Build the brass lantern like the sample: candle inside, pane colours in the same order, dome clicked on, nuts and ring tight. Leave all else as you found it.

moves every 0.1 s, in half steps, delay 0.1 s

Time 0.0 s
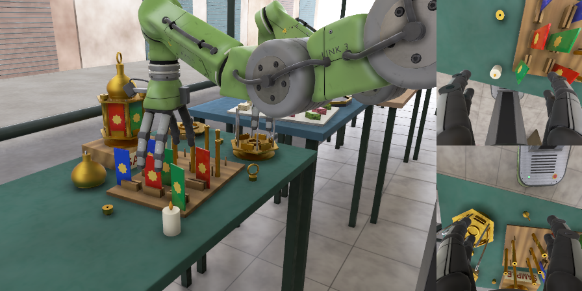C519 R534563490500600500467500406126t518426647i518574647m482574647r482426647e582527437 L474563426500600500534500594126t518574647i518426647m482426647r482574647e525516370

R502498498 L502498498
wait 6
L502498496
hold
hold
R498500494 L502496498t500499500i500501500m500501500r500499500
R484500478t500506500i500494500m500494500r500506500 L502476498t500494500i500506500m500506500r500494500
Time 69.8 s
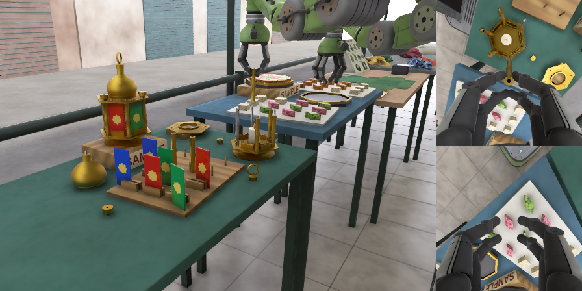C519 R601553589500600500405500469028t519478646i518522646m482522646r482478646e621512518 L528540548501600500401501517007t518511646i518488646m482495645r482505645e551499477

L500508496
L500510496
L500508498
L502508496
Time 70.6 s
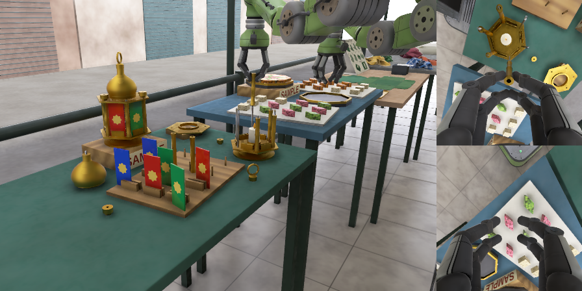C519 R601553589500600500405500469028t519478646i518522646m482522646r482478646e621512518 L528544548501600500401500516007t518511646i518488646m482495645r482505645e551501476

hold
hold
L500518496
L500540496
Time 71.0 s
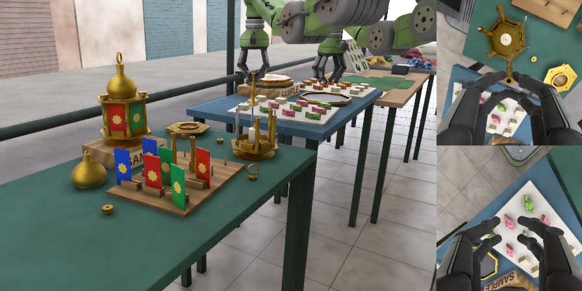C519 R601553589500600500405500469028t519478646i518522646m482522646r482478646e621512518 L528544548500600500401500517007t518511646i518488646m482495645r482505645e551501476

L500558496
L500566496
L500566496
L500562496
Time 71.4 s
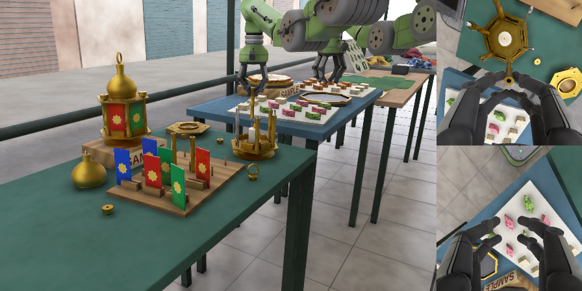C519 R601553589500600500405500469028t519478646i518522646m482522646r482478646e621512518 L528558548501600500401501517007t518511646i518488646m482495645r482505645e551505475

L500552496
L500544496
L500534496
L500524496
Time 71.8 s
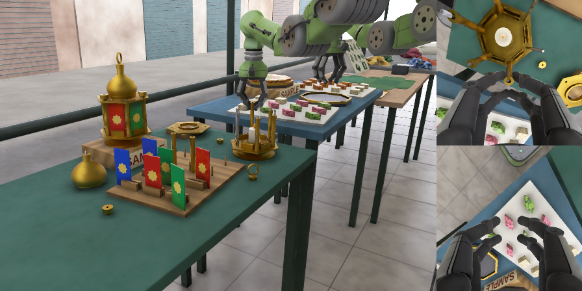C519 R601553589500600500405500469028t519478646i518522646m482522646r482478646e621512518 L528569548501600500401501517007t518511646i518488646m482495645r482505645e551508474

L500512496
hold
hold
hold
L500500496t500488495i500519492m500516492r500484492
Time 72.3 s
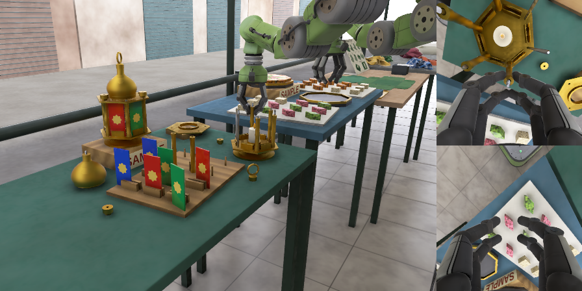C519 R601553589500600500405500469028t519478646i518522646m482522646r482478646e621512518 L528571548501600500401501517007t518511646i518488646m482495645r482505645e552509474

Lt500499500i500501500m500501500r500499500
L500500496t500501500i500499500m500499500r500501500
L500500496t500501500i500499500m500499500r500501500
L500502496t500502499i500499499m500499499r500501499
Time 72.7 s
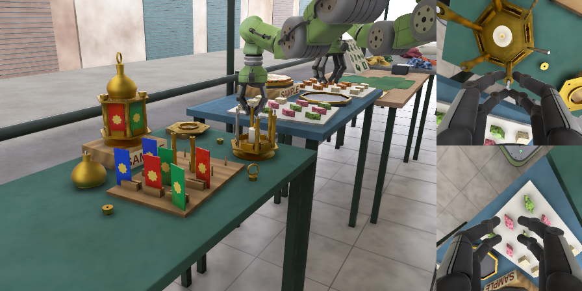C519 R601553589500600500405500469028t519478646i518522646m482522646r482478646e621512518 L528572548501600500401501517011t518512647i518485647m482493646r482507646e552509474

Lt500503499i500499499m500498499r500502499
Lt500509500i500492499m500488500r500512500
L502496496i500490500m500487501r500513501
L502494496i500493500r500512501
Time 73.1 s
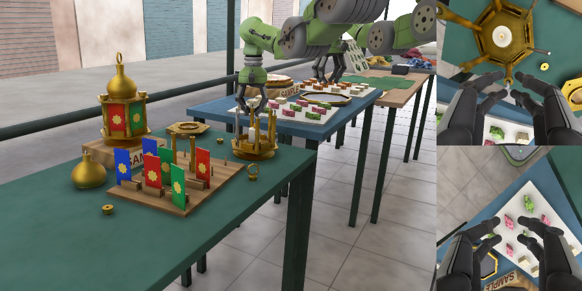C519 R601553589500600500405500469028t519478646i518522646m482522646r482478646e621512518 L528572548501600500401500517021t518518646i518481646m482487645r482513645e551509474

L500490498i500499500m500494501
L500472498
L500448496500498500500i500502500
L494428488500492500500m500499500
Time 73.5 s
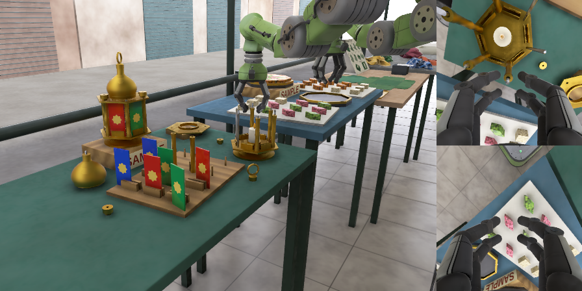C519 R601553589500600500405500469028t519478646i518522646m482522646r482478646e621512518 L528568548500600500401500516028t518522646i518477646m482479646r482521646e551509474

L486424478500484500500
L466444456500476500500
L448472434500468500500
L438492422498462500500
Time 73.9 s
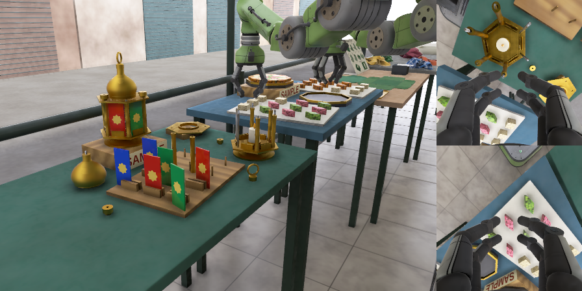C519 R601553589500600500405500469028t519478646i518522646m482522646r482478646e621512518 L523555542500600501400500503027t518522646i518478646m482478646r482522646e550509471

L436500420498462500500
L436504420498462500500
L436506420498462500500
L438506420498462500500
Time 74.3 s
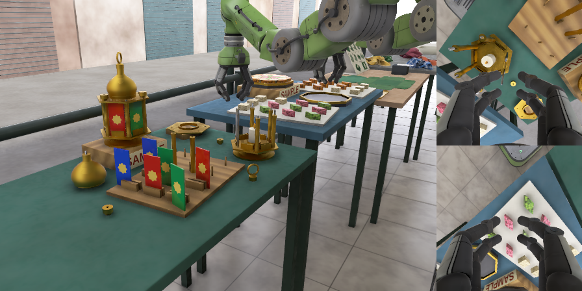C519 R601553589500600500405500469028t519478646i518522646m482522646r482478646e621512518 L509555525500600501403500475027t518522646i518478646m482478646r482522646e546515461

L438506420498462500500
L438506418498462500500
L438508418500462500500
L440510420500462500500
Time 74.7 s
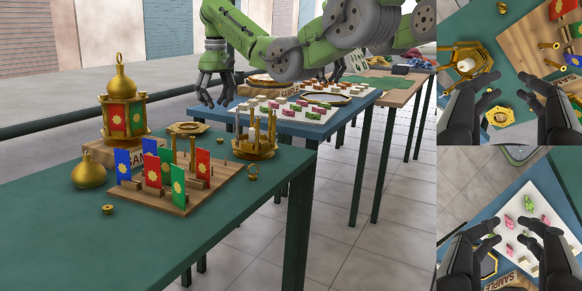C519 R601553589500600500405500469028t519478646i518522646m482522646r482478646e621512518 L496557509500600500414500449027t518522646i518478646m482478646r482522646e541519451

L440512420498464500500
L444512424498466500500
L450514432498468500500
L462522448500476500500
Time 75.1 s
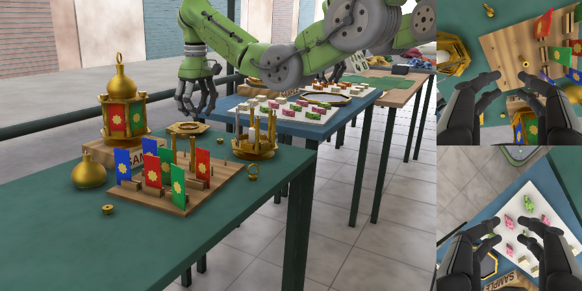C519 R601553589500600500405500469028t519478646i518522646m482522646r482478646e621512518 L484560492500600500430500428027t518522646i518478646m482478646r482522646e537522443

L474532464500486502500
L486532480
L496524490
L500516496500500500500
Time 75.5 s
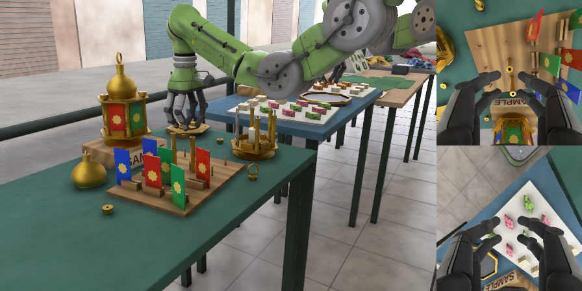C519 R601553589500600500405500469028t519478646i518522646m482522646r482478646e621512518 L478566486500600500437500422027t518522646i518478646m482478646r482522646e536525439

L500510498
hold
hold
hold
L504518496t500499500i500501500
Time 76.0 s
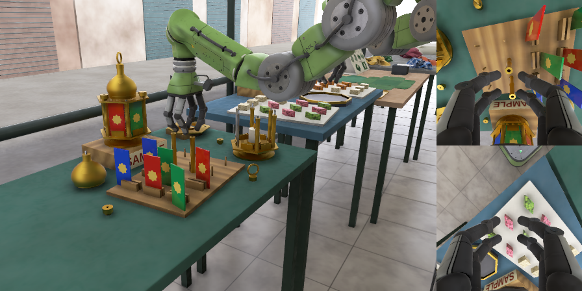C519 R601553589500600500405500469028t519478646i518522646m482522646r482478646e621512518 L478568486500600500437500422027t518522646i518478646m482478646r482522646e536526439

L506536496t500494498i500509497m500509497r500492497
L504540498t500498500i500501500m500502500r500499500
L502532498t500497499i500505499m500506499r500495499
L502522498t500489496i500516494m500516494r500484494
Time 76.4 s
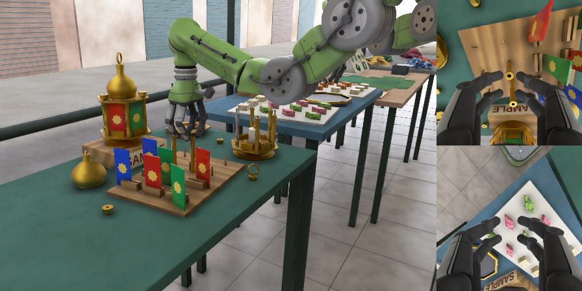C519 R601553589500600500405500469028t519478646i518522646m482522646r482478646e621512518 L479574486500600500437500422019t518518645i518483645m482483645r482518645e537528438

L502512498t501500500i500500501m500501500r500500501
L500504498t500492498i500510497m500511497r500490497
Lt500505503i500492503m500490504r500509504
Li500493503
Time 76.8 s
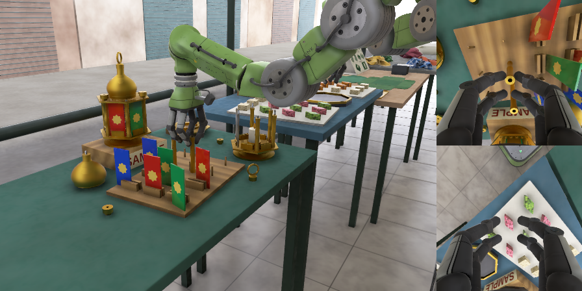C519 R601553589500600500405500469028t519478646i518522646m482522646r482478646e621512518 L479577486500600500437500422012t519515645i518487645m482490644r482512644e538529438

Lt500506502i500491503
Lt500502500i500497501
Li500501500
Lt500499499
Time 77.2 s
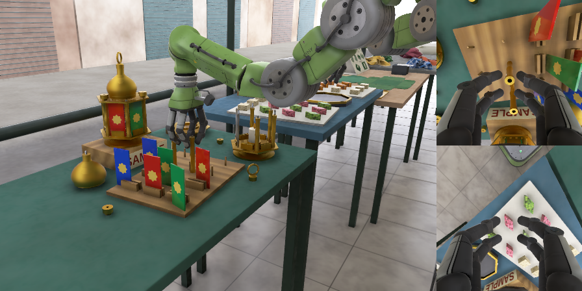C519 R601553589500600500405500469028t519478646i518522646m482522646r482478646e621512518 L479577486500600500437500422022t518519647i518481647m482482646r482518646e538529438

Lt500499500
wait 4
L502500498
hold
hold
hold
L500500498t500495500i500506500m500505500r500496500
hold
Lt500495500i500506499r500496500
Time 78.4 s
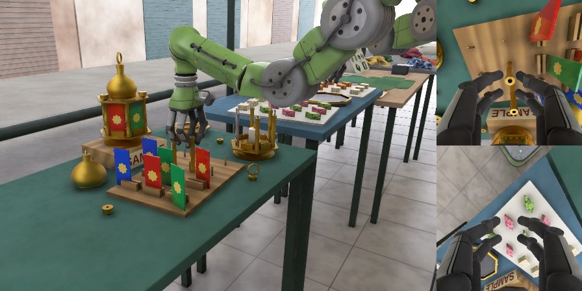C519 R601553589500600500405500469028t519478646i518522646m482522646r482478646e621512518 L479578486500600500437500422018t518517647i518483647m482482647r482518646e538529438

L500498498t500495500i500506499m500505500r500495500
Lt501500500i500501499m500505500
Lt500500499m500505500r500495500
Lt500501499m500505500r500495500
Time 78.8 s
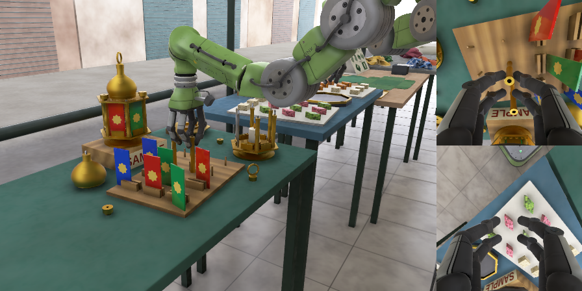C519 R601553589500600500405500469028t519478646i518522646m482522646r482478646e621512518 L479578486500600500437500422011t518513647i518487647m482489647r482512646e538529438

Li500501500m500505500r500495500
Lm500505500r500495500
Lt500499499i500502499m500502499r500499499
Lt500495498i500507497m500506497r500494497
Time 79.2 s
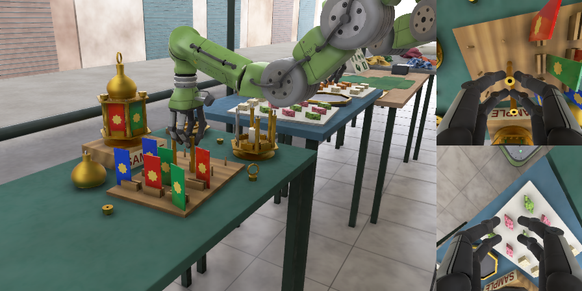C519 R601553589500600500405500469028t519478646i518522646m482522646r482478646e621512518 L479578486500600500437500422012t518515646i518486647m482493647r482508647e538529438

Lt500492497i500512495m500511494r500489494
hold
hold
hold
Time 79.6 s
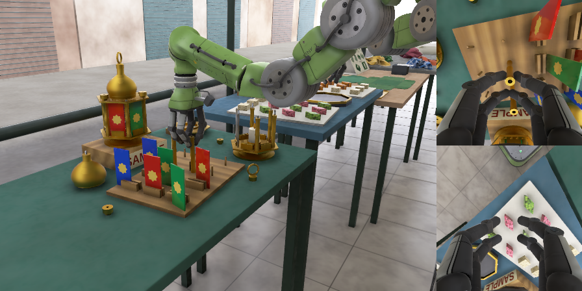C519 R601553589500600500405500469028t519478646i518522646m482522646r482478646e621512518 L479578486500600500437500422009t519513646i518488646m482495646r482506646e538529438

hold
L502476498t500487495i500518492m500518491r500482491
L500452498t500479490i500529484m500528482r500472483
L500428498500498500500t500477488i500532481m500531479r500469480
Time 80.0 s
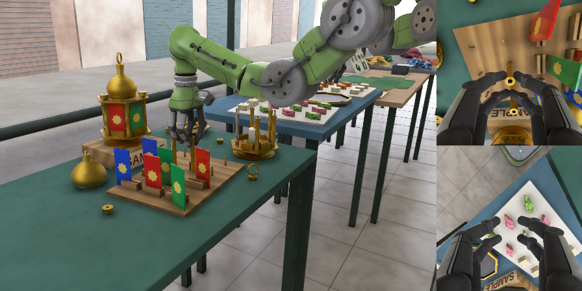C519 R601553589500600500405500469028t519478646i518522646m482522646r482478646e621512518 L479576486500600500437500422008t519513646i518488646m482495646r482506645e538529438

L500414496500496500500t500477488i500533481
L500400498500494500500m500531479r500469480
L504396502500494498500
L518408524500492498500
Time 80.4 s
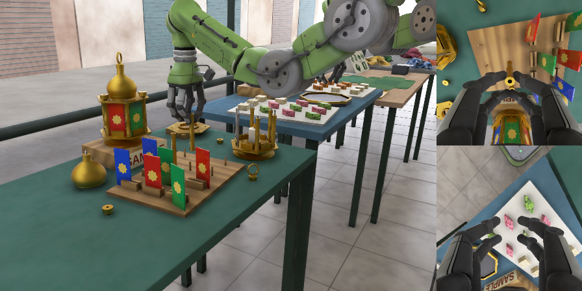C519 R601553589500600500405500469028t519478646i518522646m482522646r482478646e621512518 L478559486499600501439500421007t519512646i518489646m482496645r482505645e535523440

L534428548498492500500
L546450570498492500500
L552466582500492500500
L556476586500492498500
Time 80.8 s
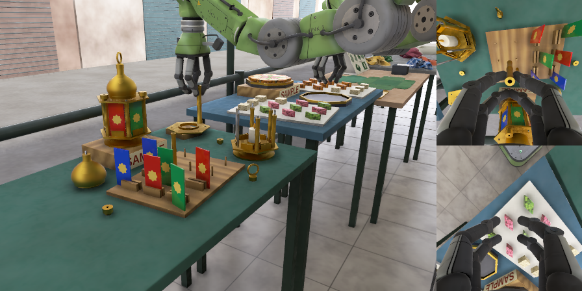C519 R601552589500600500405500469028t519478646i518522646m482522646r482478646e621512518 L484543495499600500444499417007t519512646i518489646m482496645r482505645e536509445

L556480586500492498500
L556482586502492500500
L556486584502492500500
L554490576502492500500
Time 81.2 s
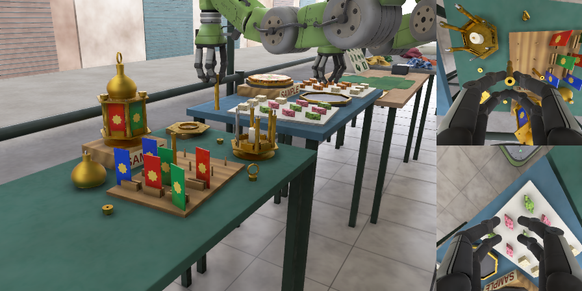C519 R601553589500600500405500469028t519478646i518522646m482522646r482478646e621512518 L496539515500600499449499414007t519512646i518489646m482496645r482505645e539504456

L548494568502494500500
L540500558502496500500
L532502546502496500500
L522504532
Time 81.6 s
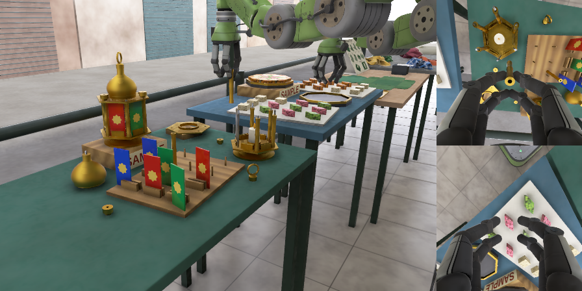C519 R601553589500600500405500469028t519478646i518522646m482522646r482478646e621512518 L506539530500600499453499412007t519512646i518489646m482496645r482505645e541503467

L516506520
L510506510
L506502504
hold
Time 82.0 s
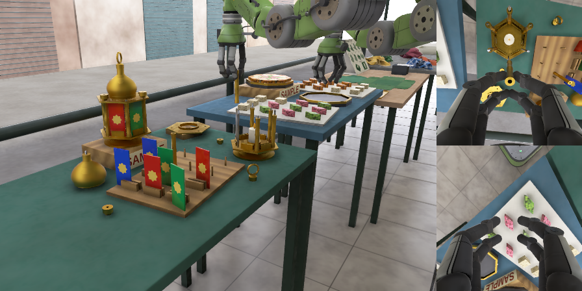C519 R601553589500600500405500469028t519478646i518522646m482522646r482478646e621512518 L510540536500600500454500411007t519512646i518489646m482496645r482505645e542503471

Le502460494
hold
hold
Le502460494
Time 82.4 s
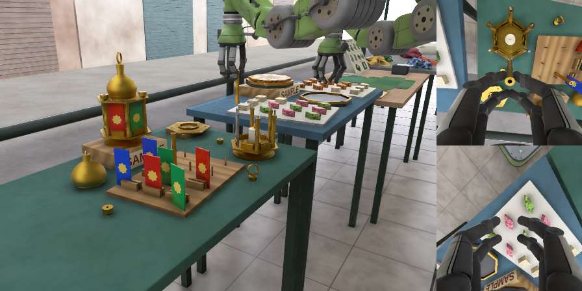C519 R601553589500600500405500469028t519478646i518522646m482522646r482478646e621512518 L510540537500600500454500411007t519512646i518489646m482496645r482505645e542503471

Le502460494
hold
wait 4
L500498494
hold
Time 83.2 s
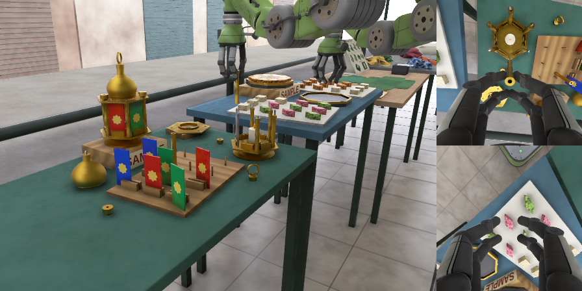C519 R601553589500600500405500469028t519478646i518522646m482522646r482478646e621512518 L510540537500600500454500411007t519512646i518489646m482496645r482505645e542503471

L498502496
L500506496
L500510496
L502510496
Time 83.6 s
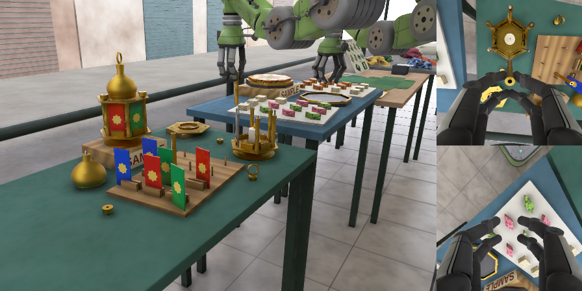C519 R601553589500600500405500469028t519478646i518522646m482522646r482478646e621512518 L510542537500600500454500411007t519512646i518489646m482496645r482505645e542504470

L502508496
L502508496
L500508496
L500510496
